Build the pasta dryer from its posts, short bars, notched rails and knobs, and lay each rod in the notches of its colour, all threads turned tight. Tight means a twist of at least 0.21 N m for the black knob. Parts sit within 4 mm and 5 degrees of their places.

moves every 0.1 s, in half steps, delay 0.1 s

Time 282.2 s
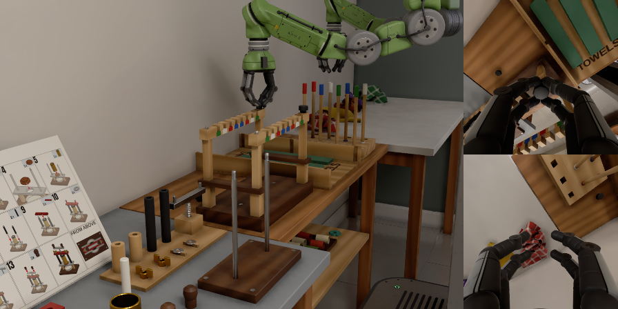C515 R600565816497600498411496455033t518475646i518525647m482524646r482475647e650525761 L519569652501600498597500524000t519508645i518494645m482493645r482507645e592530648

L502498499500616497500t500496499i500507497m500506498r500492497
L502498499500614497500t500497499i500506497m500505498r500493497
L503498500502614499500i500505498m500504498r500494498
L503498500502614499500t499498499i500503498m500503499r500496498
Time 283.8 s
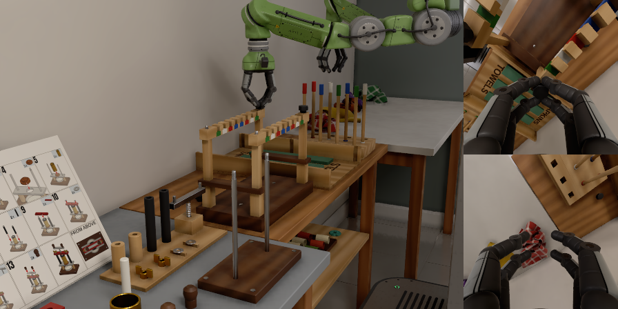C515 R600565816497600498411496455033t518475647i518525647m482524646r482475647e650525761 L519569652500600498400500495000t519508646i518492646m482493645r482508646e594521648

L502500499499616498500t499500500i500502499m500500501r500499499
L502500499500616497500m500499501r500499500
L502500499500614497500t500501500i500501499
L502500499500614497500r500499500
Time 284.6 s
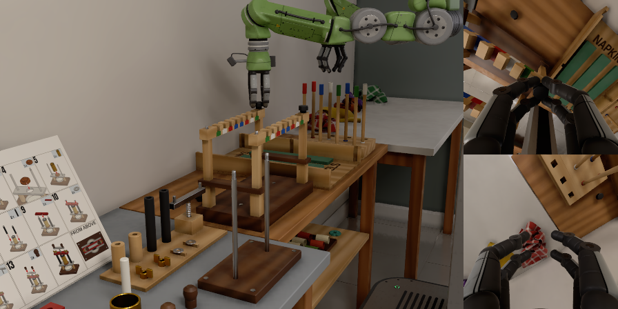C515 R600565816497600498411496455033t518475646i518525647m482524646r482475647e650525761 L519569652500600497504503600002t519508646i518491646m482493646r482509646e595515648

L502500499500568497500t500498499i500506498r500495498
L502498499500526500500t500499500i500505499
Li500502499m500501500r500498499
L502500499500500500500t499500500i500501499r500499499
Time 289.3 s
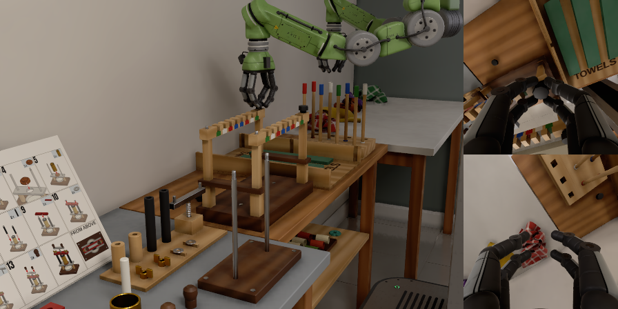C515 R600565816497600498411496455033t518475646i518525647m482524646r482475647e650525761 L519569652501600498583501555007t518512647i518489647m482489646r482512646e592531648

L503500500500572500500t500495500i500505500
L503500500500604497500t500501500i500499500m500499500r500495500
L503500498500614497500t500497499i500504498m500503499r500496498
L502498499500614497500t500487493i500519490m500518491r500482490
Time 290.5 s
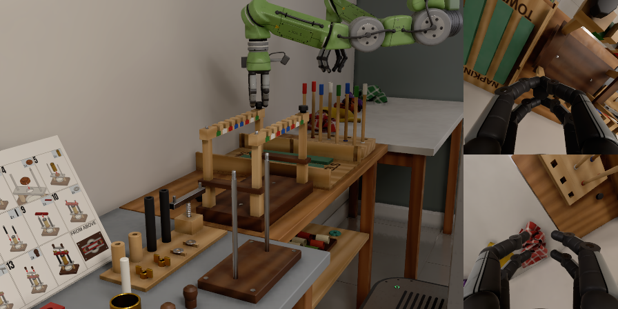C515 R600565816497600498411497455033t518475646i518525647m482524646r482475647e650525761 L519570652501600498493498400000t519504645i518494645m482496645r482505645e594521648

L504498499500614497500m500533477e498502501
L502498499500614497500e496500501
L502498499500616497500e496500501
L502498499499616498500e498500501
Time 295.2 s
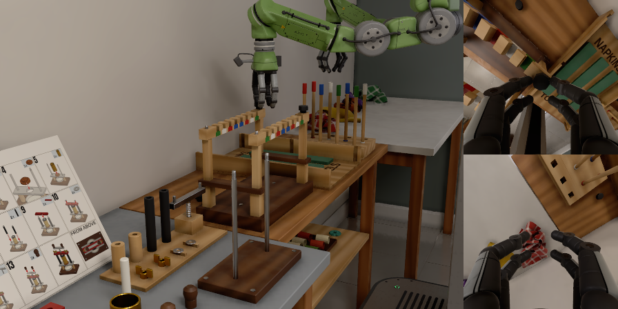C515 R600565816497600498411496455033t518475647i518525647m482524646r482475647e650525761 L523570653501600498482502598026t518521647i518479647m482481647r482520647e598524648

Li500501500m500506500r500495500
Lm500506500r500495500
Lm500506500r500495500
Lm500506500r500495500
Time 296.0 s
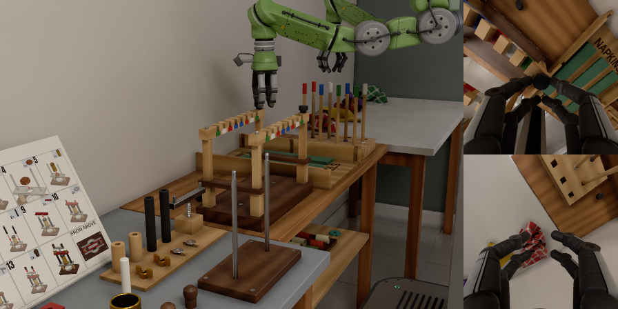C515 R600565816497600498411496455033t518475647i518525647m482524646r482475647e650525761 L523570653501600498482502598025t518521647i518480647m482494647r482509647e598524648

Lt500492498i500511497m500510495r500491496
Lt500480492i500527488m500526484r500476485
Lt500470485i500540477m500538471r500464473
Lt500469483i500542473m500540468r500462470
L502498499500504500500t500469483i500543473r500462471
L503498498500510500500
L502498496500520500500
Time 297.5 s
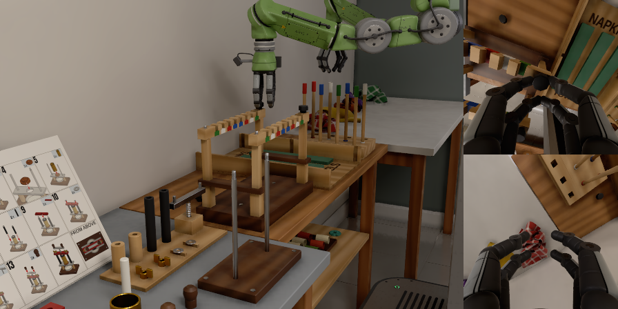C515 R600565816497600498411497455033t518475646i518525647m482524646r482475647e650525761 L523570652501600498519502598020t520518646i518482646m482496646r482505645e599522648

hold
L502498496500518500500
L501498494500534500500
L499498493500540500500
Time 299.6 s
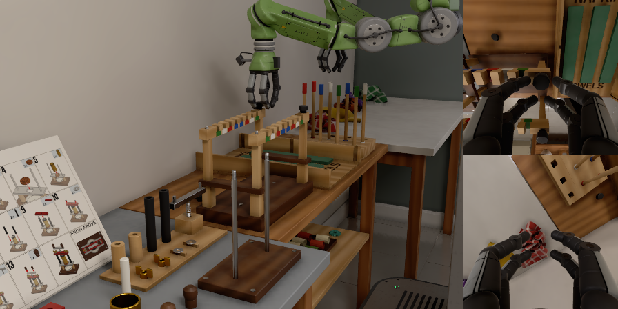C515 R600565816497600498411496455033t518475646i518525647m482524646r482475647e650525761 L523569650500600497553502585037t519527646i518475647m482485646r482517646e598521647

Lt500497500i500502500r500505501
Lt500496500m500497500
hold
hold
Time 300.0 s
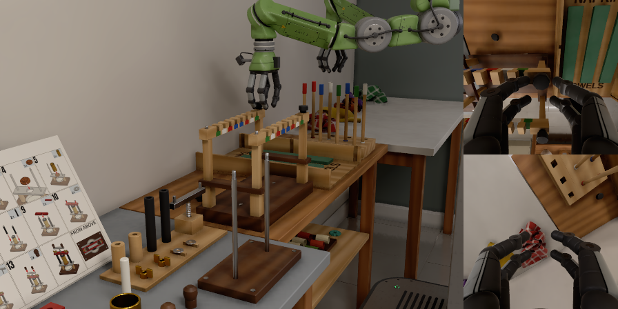C515 R600565816497600498411496455033t518475646i518525647m482524646r482475647e650525761 L523569650500600497553502585034t519525646i518475646m482476646r482524647e598521647

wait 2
L502498499500498500500
L503498500500490500500
L504500502500478500500
L504500505500470500500
L504498505501464502500
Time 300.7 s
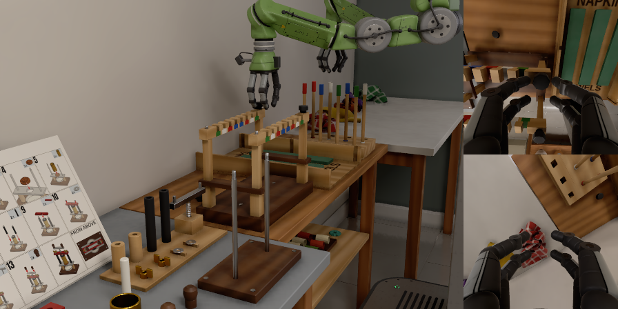C515 R600565816497600498411497455033t518475646i518525647m482524646r482475647e650525761 L523569650501600497546502589033t519525646i518476646m482476646r482524647e598522647

L504498505501460502500
L504500505500460500500
L504498505498460501500
L504498505498460501500
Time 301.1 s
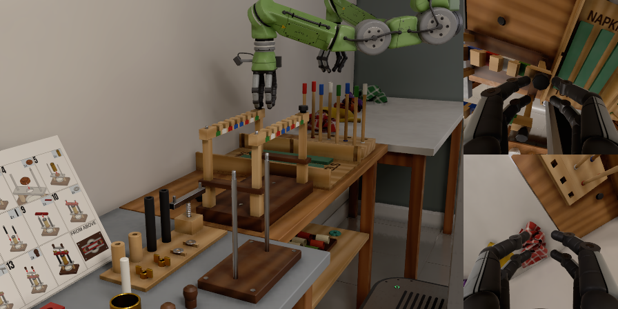C515 R600565816497600498411496455033t518475646i518525647m482524646r482475647e650525761 L523570652501600498519502598033t519525646i518476646m482476646r482524647e598523648

L502498506501460502500
L501500504501462502500
L500498503500470500500
L501498502500482500500
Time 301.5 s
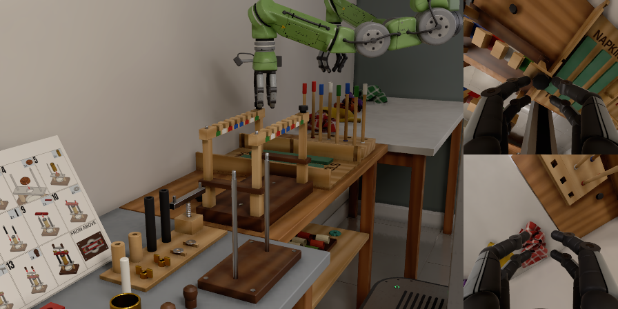C515 R600565816497600498411496455033t518475647i518525647m482524646r482475647e650525761 L523569653500600498490502599033t519525646i518476646m482476646r482524647e598525648

L503500500500492500500
hold
hold
hold
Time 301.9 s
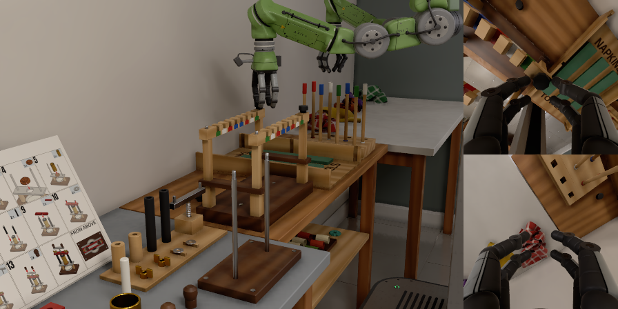C515 R600565816497600498411496455033t518475647i518525647m482524646r482475647e650525761 L523569653501600498482502598033t519525646i518476646m482476646r482524647e598525648

hold
Lt500498500i500502500m500502500r500497500
Lt500496500i500505500m500504500r500495500
Lm500504500r500495500
Lt500496500i500505500m500504500r500495500
Lt500496500i500505500m500504500r500495500
Lt500501500i500499500m500504500r500495500
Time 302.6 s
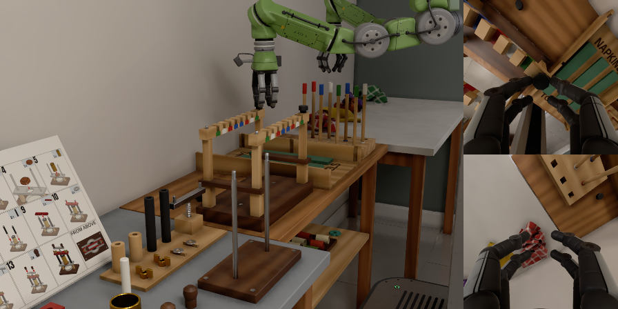C515 R600565816497600498411496455033t518475646i518525647m482524646r482475647e650525761 L523569653501600498482502598025t519521646i518480647m482480646r482519647e598525648

Li500499500m500504500r500494500
Lm500504501r500494500
Lm500504500r500494500
Lm500505500r500494500
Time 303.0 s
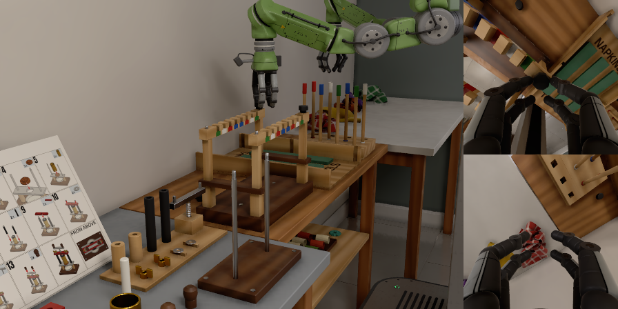C515 R600565816497600498411496455033t518475646i518525647m482524646r482475647e650525761 L523569653501600498482502598027t519522646i518479647m482484647r482512647e598525648

Lm500506500r500494500
Lm500505500r500495500
Lm500505500
Lm500506500
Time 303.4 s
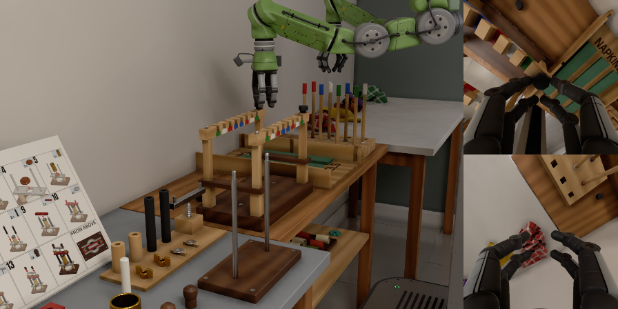C515 R600565816497600498411496455033t518475647i518525647m482524646r482475647e650525761 L523569653501600498482502598027t519522646i518479647m482490647r482506647e598525648

Lt500494498i500510497m500509496r500490495
Lt500482493i500527488m500525485r500474484
Lt500499500i500504499m500505498r500495498
Lt500488496i500519493m500521490r500479489
Lt500477489i500533482m500535477r500466476
Lt500470485i500541475m500542468r500459467
hold
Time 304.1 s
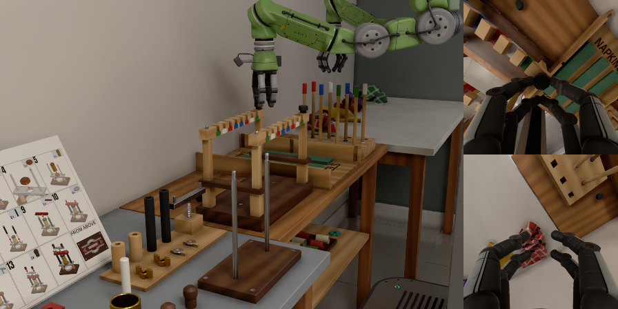C515 R600565816497600498411497455033t518475647i518525647m482524646r482475647e650525761 L523570653501600498482502598021t519519645i518483646m482495646r482504646e598525648

L503498498500504500500
L503498498500510500500
L502498496500520500500
L503498495500528500500
L502498493500532500500
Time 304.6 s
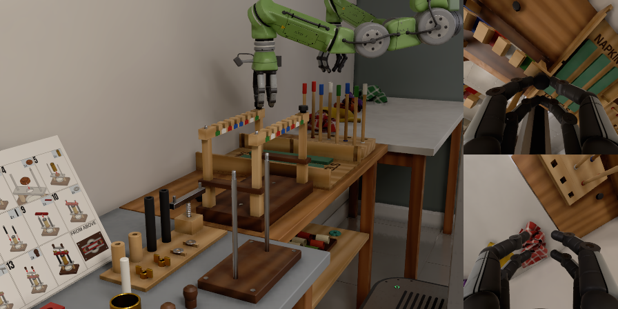C515 R600565816497600498411497455033t518475646i518525647m482524646r482475647e650525761 L523570653501600498489502599020t519519645i518482646m482495646r482504646e598525648

L502498493500534500500
L501498494500534500500
L501498494500530500500
L500498497500518500500
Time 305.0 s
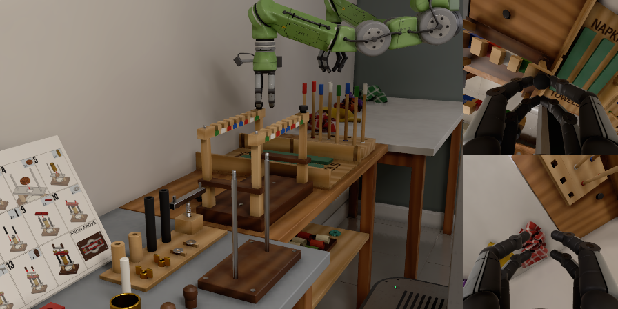C515 R600565816497600498411496455033t518475647i518525647m482524646r482475647e650525761 L524570652501600498512502599020t521518645i518482646m482495646r482504646e598524648

L502498499
hold
hold
L503498498500512500500
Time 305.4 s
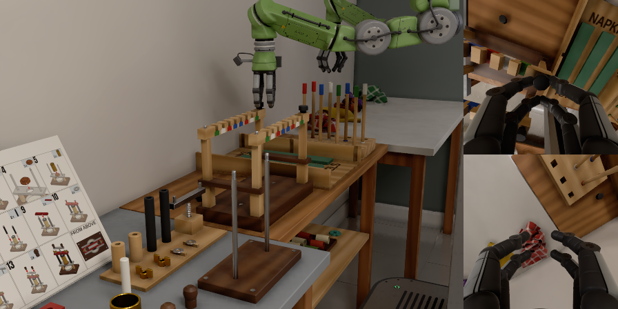C515 R600565816497600498411497455033t518475646i518525647m482524646r482475647e650525761 L523569651501600498520502598020t520518645i518483646m482495646r482504646e598523648

L502498496500522500500
L502498496500528500500t498472485i501541475
L502498496500526500500i501540475
L502498496502522499500i502540476
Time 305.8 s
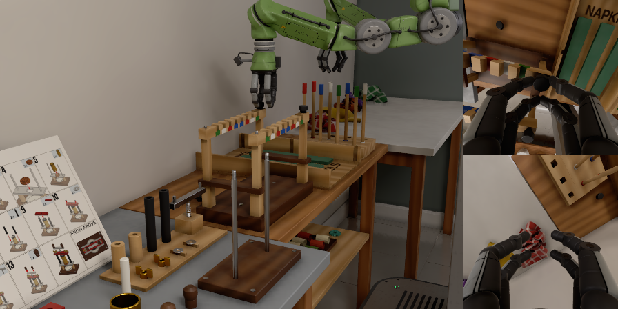C515 R600565816497600498411497455033t518475646i518525647m482524646r482475647e650525761 L523569651500600497534503594019t520518645i518483646m482495646r482504646e598523647

L503498498502516499500i502539476
L504498499500510500500i502539476
Li502539476
Li502539476
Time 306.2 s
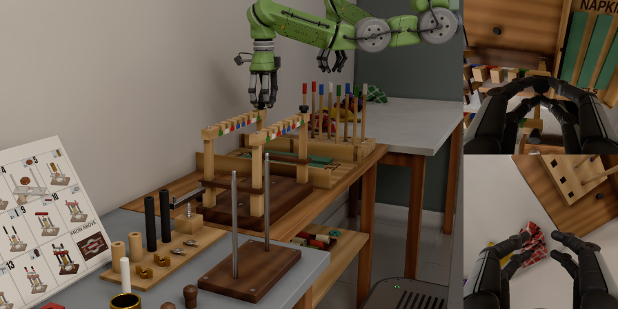C515 R600565816497600498411497455033t518475646i518525647m482524646r482475647e650525761 L523569650501600497542502591017t519517645i518484645m482495646r482504646e598522647

Lt499474486i502538476
Lt499480491i501531484m500532479r500467478
Lt500493497i501511496m500512494r500488494
L504498499500498500500t500501500i500500501m500499500r500501500
L506498501500488500500t500501500i500499500
L507500502501478502500t500501500i500499500m500499500r500501500
L507500505501468502500t500501499i500499499m500499499r500501499
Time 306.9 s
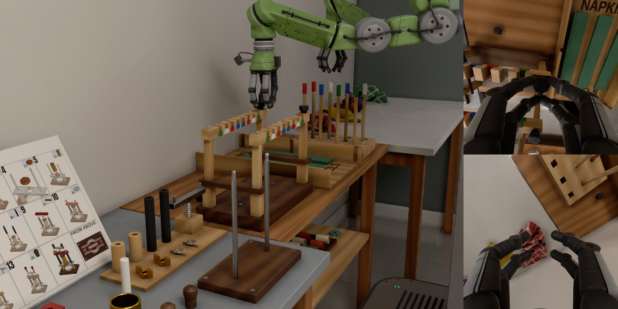C515 R600565816497600498411497455033t518475647i518525647m482524646r482475647e650525761 L523569650500600497539502592022t519520645i518482646m482492647r482506647e598522647

L505500506500462500500t500506500i500496499m500494499r500506499
L502498506500460500500t499510501i500492500m500486500r500514500
L502500506500460500500t499508501i500491500m500485500r500517500
L502498506501460502500t500503501i500495501
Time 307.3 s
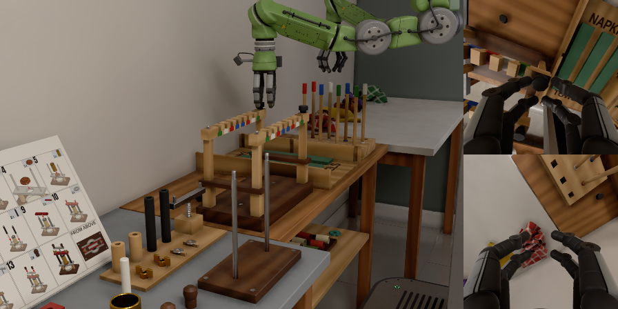C515 R600565816497600498411496455033t518475647i518525647m482524646r482475647e650525761 L524569652501600498515502599033t519525645i518477646m482487646r482512646e598523648

L501498504500460503500t500498501i500501501
L501498504498460501500t500496500
L501498504500462500500t500496500i500503500
L502500503500470500500
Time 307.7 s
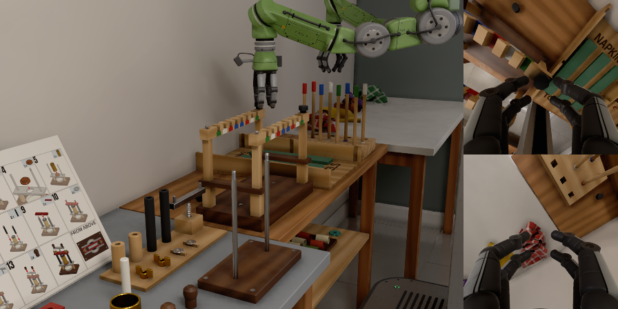C515 R600565816497600498411496455033t518475647i518525647m482524646r482475647e650525761 L523569653500600497485503599037t519527647i518474647m482476646r482524646e598525648

L501500502501482502500
L501498502501492502500
hold
hold
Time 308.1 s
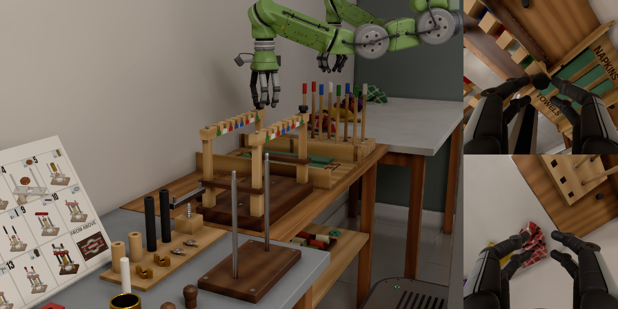C515 R600565816497600498411497455033t518475646i518525647m482524646r482475647e650525761 L523569654500600498470502595034t519524646i518475647m482476646r482525646e598526648

hold
Lt500496500i500505500m500504500r500496500
hold
Lt500496500i500505500m500504500r500496500
Lt500496500i500505500m500504500r500496500
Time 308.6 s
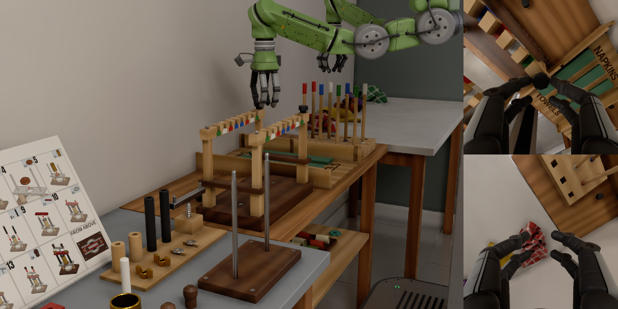C515 R600565816497600498411496455033t518475646i518525647m482524646r482475647e650525761 L523569654500600498470502595026t519521646i518479647m482479646r482521646e598526648

Lt500501500i500501500m500504500r500496500
Lt500501500m500504500r500496500
Lm500504500r500496500
Lm500504500r500496500
Lm500504500r500496500
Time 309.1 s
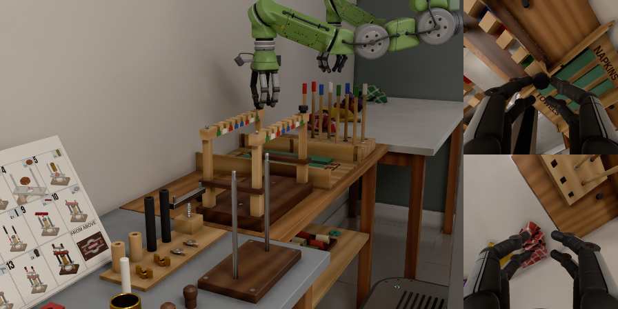C515 R600565816497600498411496455033t518475647i518525647m482524646r482475647e650525761 L523569654500600498470502595026t519521647i518479647m482485646r482516646e598526648

Lm500504500r500496500
Lm500504500r500496500
Lm500504500r500496500
Lm500504500r500495500
Lm500504500r500495500
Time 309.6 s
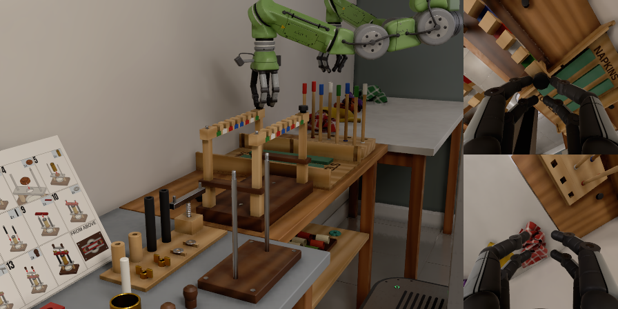C515 R600565816497600498411496455033t518475647i518525647m482524646r482475647e650525761 L523569654500600498470502595026t519521647i518479647m482490646r482511646e598526648

Lm500504500r500495500
Lt500499500i500502500m500501500r500499500
Lt500488496i500519493m500515492r500484492
Lt500476489i500534483m500530480r500470480
Lt500469484i500542474m500538471r500462470
L502498499r500463471
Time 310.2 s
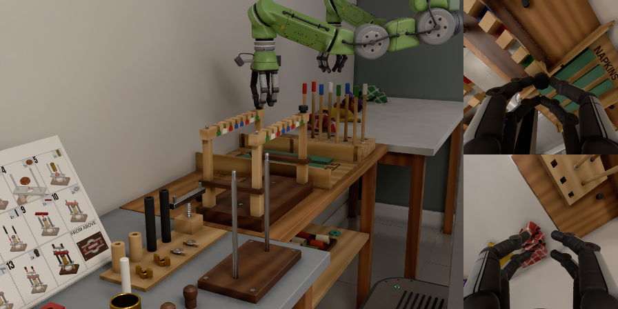C515 R600565816497600498411497455033t518475647i518525647m482524646r482475647e650525761 L523570654500600498470502595020t519518646i518482646m482495645r482504645e598526648

L502498499500502500500
L503498498500506500500i500542474
L502498496500514500500
L503498495500524500500
L502498493500532500500
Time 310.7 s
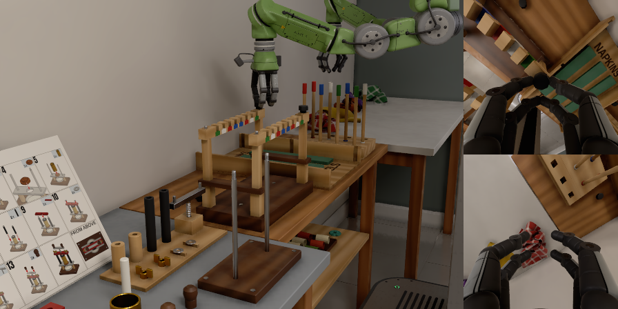C515 R600565816497600498411496455033t518475647i518525647m482524646r482475647e650525761 L523569653500600498477502597020t519518646i518482646m482495645r482504645e598526648

L502498493500536500500
L502498493500534500500
L501498494500532500500
L501498494500524500500
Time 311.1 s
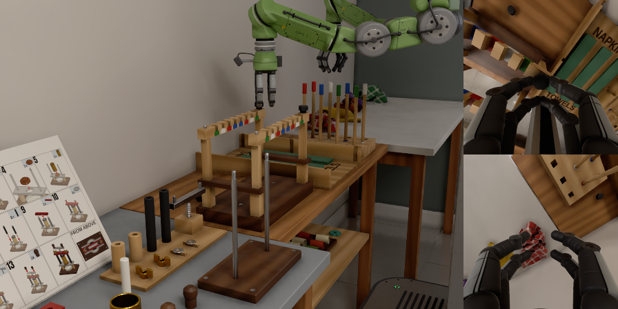C515 R600565816497600498411497455033t518475646i518525647m482524646r482475647e650525761 L524569652500600498500502600020t520518646i518482646m482495645r482504645e598525648

hold
hold
L503498500500502500500
hold
L504498499500508500500
